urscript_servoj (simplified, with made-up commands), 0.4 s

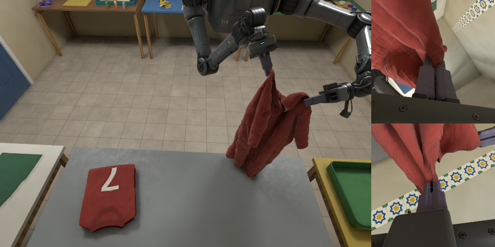R joints 37 -13 -33 114 9 -105 -148, 532 66 1465, 66 35 -67, -13 93 35, 2. L joints 80 60 -87 83 -28 52 12, 598 221 1378, 17 -94 -29, 70 -9 70, 6. Torso joints 705. Base. Camera 1201 -210 1937, -64 -4 -76, -6 100 0
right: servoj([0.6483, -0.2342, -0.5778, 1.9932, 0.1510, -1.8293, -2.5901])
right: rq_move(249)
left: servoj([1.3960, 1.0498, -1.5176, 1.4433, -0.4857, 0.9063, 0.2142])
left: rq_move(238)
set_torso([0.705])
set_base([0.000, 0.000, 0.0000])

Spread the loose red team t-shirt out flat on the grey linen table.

right: servoj([0.6210, -0.2151, -0.5847, 2.0029, 0.2009, -1.8080, -2.4838])
right: rq_move(246)
left: servoj([1.4961, 1.0539, -1.5564, 1.4505, -0.4359, 0.9292, 0.0828])
left: rq_move(254)
set_base([0.000, 0.000, 0.0002])
